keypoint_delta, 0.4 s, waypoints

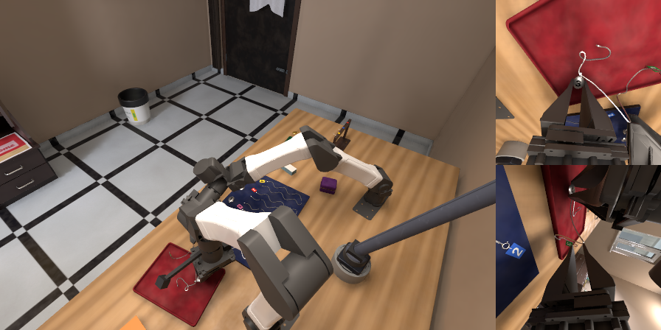R -138 675 403, -58 39 -72, 4 -86 -50, 17. L -113 714 312, 3 100 1, -52 0 85, 18. Camera 737, 2 68 73, 100 -2 0

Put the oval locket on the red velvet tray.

R502503500499499500499499500 L503506502501501495496501503
